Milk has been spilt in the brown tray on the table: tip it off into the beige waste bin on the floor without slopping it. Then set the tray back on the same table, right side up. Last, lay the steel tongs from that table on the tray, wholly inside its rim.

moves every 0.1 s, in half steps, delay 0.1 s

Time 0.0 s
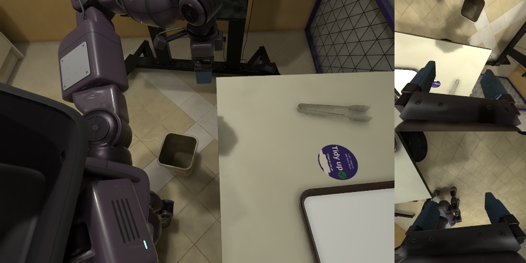C562 R537631159500600500497500400094e464586113 L497620363500600500501500600094e424595405

hold
R502510499e506510498 L502508499501500502500e512524505
R504530499501500502500e514542490 L504526501e530566513
R506546498499500504500e525584479 L508542500501500502500e539596517
R504548499e528608472 L504544499e537602513
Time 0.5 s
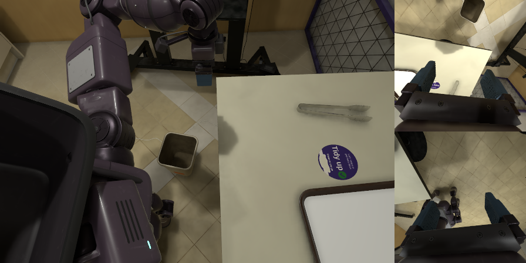C562 R538635159498600500497500400094e466589112 L498624363499600500501500600094e427601406

R498536499e524614473 L498536501e529594509
R494518500501500496500e522604480 L492524502499500498500e527584507
R496502501e513562488 L494510502499500498500e522556507
R498496499499500498500e503518497 L496498499e511524503
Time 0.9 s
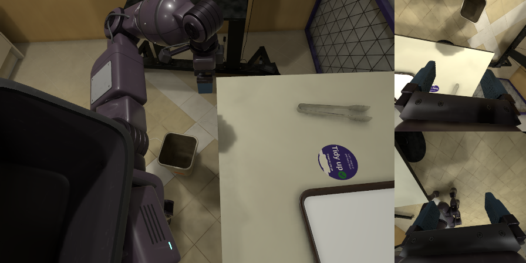C562 R538642159499600501497501400094e471613107 L497631363500600499501501600094e435622409

hold
R498504501 L500502500500500500500
hold
hold
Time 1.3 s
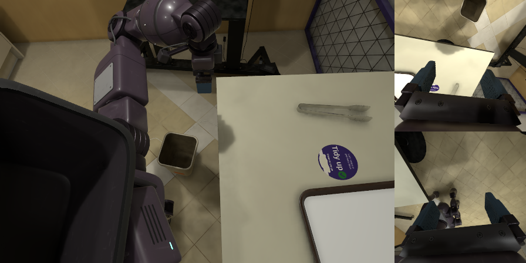C562 R538642159500600500497500400094e472615107 L497631363500600499501501600094e436625409

L504502493500496500500
L512510482498492501500e506484498
L526518466495484503500e518474499
L537524451491476504500
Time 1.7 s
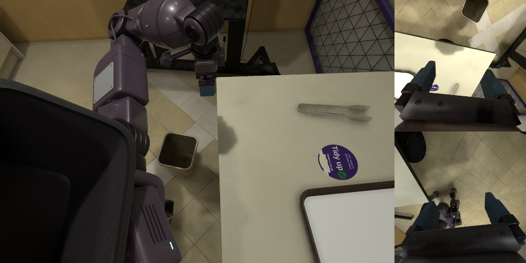C562 R537642160500600500497500400094e472615107 L499632360500600498497502600094e437623409

L546532440489472505500
L551536433489468505500
L552536431487466505500
L552534429487466505500
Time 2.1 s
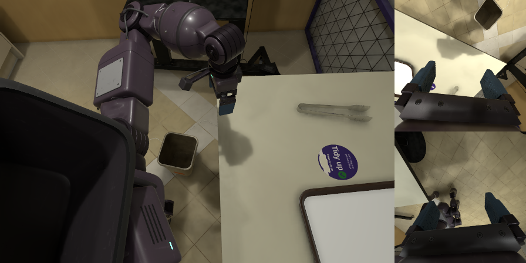C562 R537642160500600500497500400094e472615107 L509639347497599490474509596094e448618408

L554534430487466505500
L554536430487466505500
L554536430489466505500
L554534430489466505500
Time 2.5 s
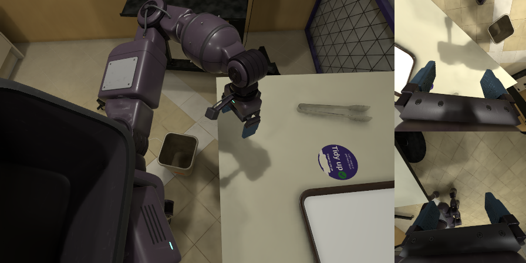C562 R537641160500600500497500400094e472615107 L521647332496598480450515585094e464614405

L554534428486466504500
L554536430486466504488
L554534430487466505500
L556534430487466505477
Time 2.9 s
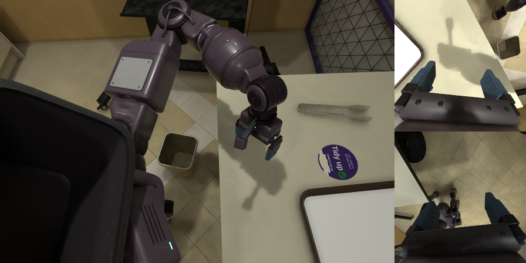C562 R537641160500600500497500400094e472615107 L533654317498596471430519568094e480613400

L556534430489466505500e567506462
L556534430488466503484e565512462
L556534430486466504500e560512462
L557534431487466505489e559512458
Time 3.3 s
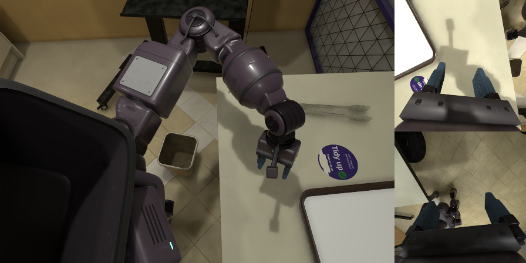C562 R537642160500600500497500400094e472615107 L545662301503593463414521546059e495614392

L555534432487466505500
L556534430489466505489
L556534430489464505500
L557532431488464503500
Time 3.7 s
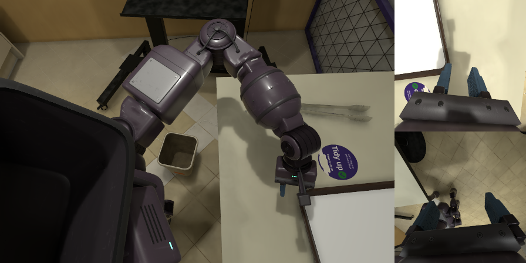C562 R537642160500600500497500400094e472615107 L557670286508589456404519521037e508616381

L552530437488468503500e545520451
L547528444488472503500
L537522459492478502500
L523510476496486501500
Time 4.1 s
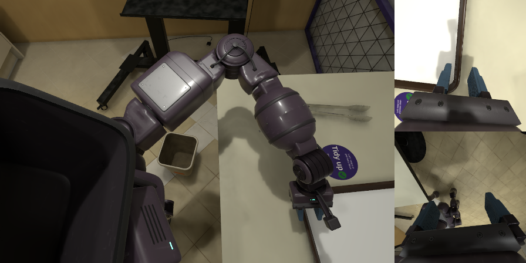C562 R537642160500600500497500400094e472615107 L567676274516586452401517497037e518620371

L512502489
hold
L500502500
hold
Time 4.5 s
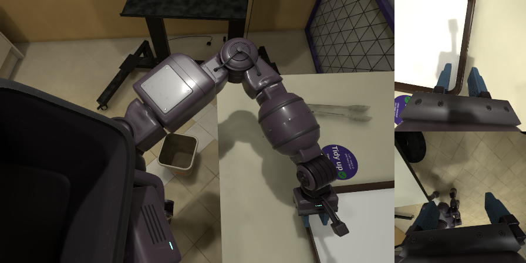C562 R537642159500600500497500400094e472615107 L570677271518586452402517493037e520621367

L500500500
L502510499
L502522499
L502540499
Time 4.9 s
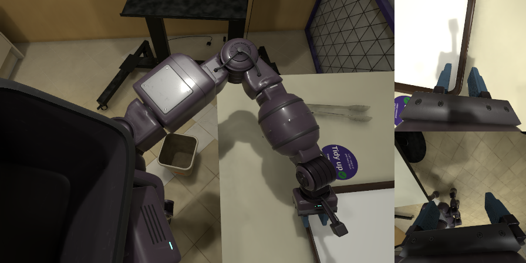C562 R537641160500600500497500400094e472615107 L570679271518586452402517493037e520621367

L502550499
L502544499
L499532498
L499516498e502514499
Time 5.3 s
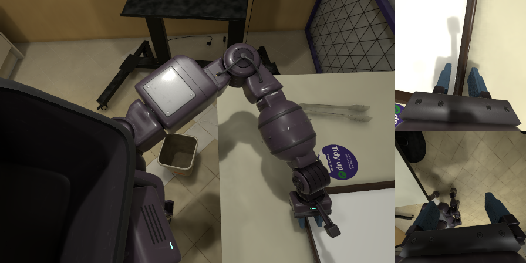C562 R537642160500600500497500400094e472615107 L570688271518586452402517493037e522624366

L500506500
hold
L500498500498500501464
hold
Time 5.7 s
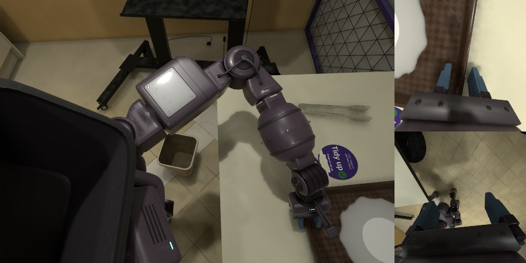C562 R537641160500600500497500400094e472615107 L570690271518586451402517493037e522626366

hold
hold
L500500500
hold
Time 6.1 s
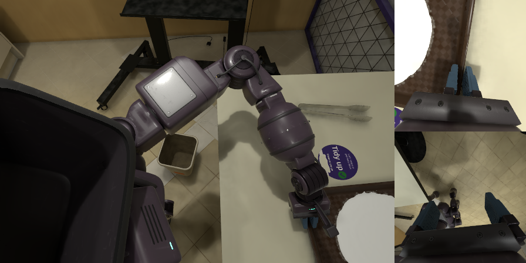C562 R537641160500600500497500400094e472615107 L570689271518585451402517493014e522626366

hold
hold
hold
hold
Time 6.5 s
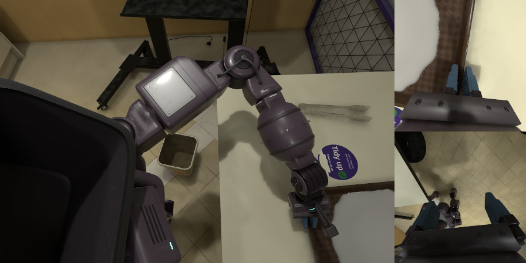C562 R537641160500600500497500400094e472615107 L570689271518585451402517493014e522626366

hold
hold
L497500503
L493500504
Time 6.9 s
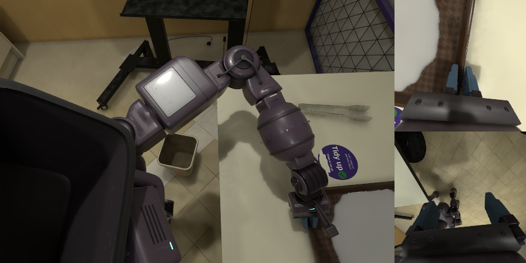C562 R537642160500600500497500400094e472615107 L570689271518585451402517493014e522626366

L484500508
L476500512501502502500
L469500516
L464500520501504502500
